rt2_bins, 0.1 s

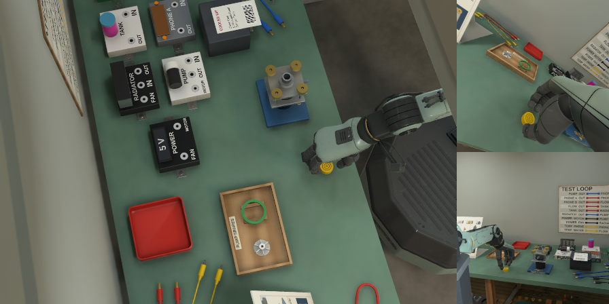R 532 -150 38, 0 0 -100, 87 -50 0, 38, tips 19 28 148, 31 85 150, 8 85 150, -13 48 79. Base. Camera 1051 163 1591, -20 -29 -94, -83 56 1

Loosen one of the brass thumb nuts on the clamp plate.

0 128 126 136 128 128 123 178 129 129 128 128 126 128 128 125 128 128 128 128 128 128 128
